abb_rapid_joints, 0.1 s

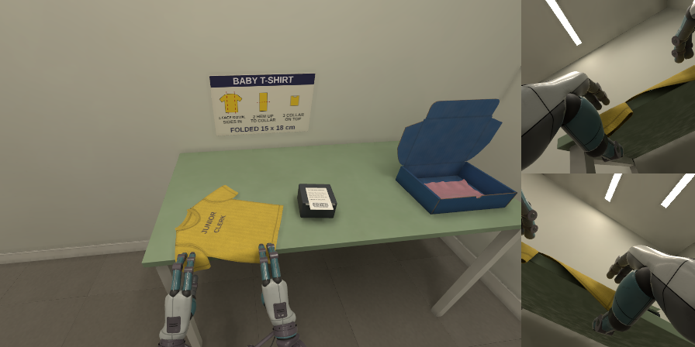R joints 30 24 -44 96 -126 -58 135, 648 -57 759, 99 10 -4, 4 0 100, 86, tips 21 4 153, 30 111 154, 5 111 154. L joints 45 44 -69 97 -105 -77 133, 642 166 750, 100 -8 -4, -4 1 -100, 87, tips 21 -4 153, 30 -112 155, 6 -111 155. Torso joints 412. Base. Head -5 35. Camera 232 -8 1381, 82 -7 -57, -9 -100 0
T_ROB_R: MoveAbsJ [29.7,24.4,-44.1,96.0,-125.9,-57.7,135.2], vmax, fine, tool0;
T_ROB_R: g_MoveTo 86.5;
T_ROB_R: Set_thumb [21.5,4.5,153.0];
T_ROB_R: Set_index [29.7,111.3,154.4];
T_ROB_R: Set_middle [5.5,111.3,154.3];
T_ROB_L: MoveAbsJ [44.9,43.7,-68.6,97.3,-105.2,-77.4,132.8], vmax, fine, tool0;
T_ROB_L: g_MoveTo 86.7;
T_ROB_L: Set_thumb [21.3,-4.4,153.2];
T_ROB_L: Set_index [30.1,-111.7,154.6];
T_ROB_L: Set_middle [5.7,-111.4,154.5];
Set_torso [412.1];
Set_base [0.0,0.0,0.0];
Set_head [-5.0,34.9];

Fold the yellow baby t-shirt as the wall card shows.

T_ROB_R: MoveAbsJ [31.1,24.0,-44.0,94.9,-125.4,-57.1,135.4], vmax, fine, tool0;
T_ROB_R: Set_thumb [21.5,4.3,153.0];
T_ROB_R: Set_index [29.7,111.1,154.5];
T_ROB_L: MoveAbsJ [45.9,43.2,-68.1,96.3,-104.6,-76.3,133.3], vmax, fine, tool0;
T_ROB_L: g_MoveTo 86.8;
T_ROB_L: Set_thumb [21.4,-3.8,152.9];
T_ROB_L: Set_index [30.1,-111.8,154.6];
T_ROB_L: Set_middle [5.8,-111.4,154.4];
Set_base [-0.1,-0.1,0.0];
